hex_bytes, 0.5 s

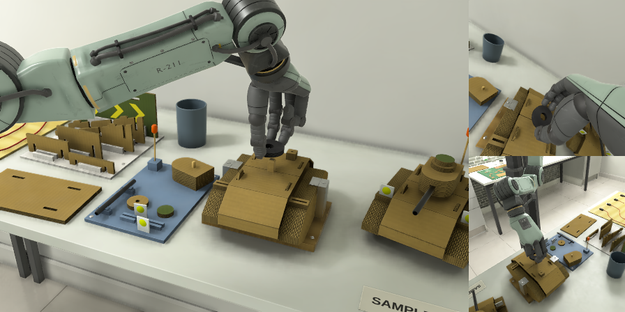R 70 355 736, -1 100 0, 51 1 86, 47, tips 19 22 149, 31 88 150, 8 88 150, -13 49 74. Camera 1354, 1 47 88, 100 -2 0

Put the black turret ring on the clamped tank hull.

7B381383A7F681584CB85800800800800800800800800800800800800
